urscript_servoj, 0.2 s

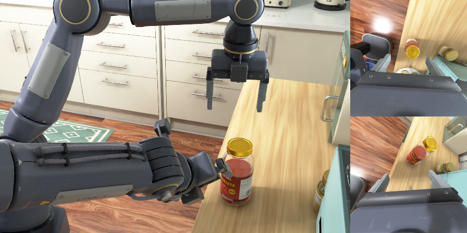R joints -38 48 7 82 13 28 89, 456 255 162, 14 68 -72, 82 33 48, 110. L joints 17 23 6 60 -22 93 -93, 487 424 258, 0 0 -100, 98 20 0, 98. Torso joints 494. Camera 578 -275 665, -27 80 -53, 95 31 -1
servoj([-0.6643, 0.8428, 0.1266, 1.4286, 0.2190, 0.4966, 1.5562]) # right
rq_move(0) # right
servoj([0.3031, 0.3929, 0.0999, 1.0409, -0.3853, 1.6296, -1.6211]) # left
rq_move(29) # left
set_torso([0.494])

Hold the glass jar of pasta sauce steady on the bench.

servoj([-0.5547, 0.9434, 0.2683, 1.4509, 0.3532, 0.2722, 1.5444]) # right
servoj([0.3201, 0.4165, 0.1421, 1.0349, -0.4057, 1.6127, -1.8683]) # left
rq_move(60) # left
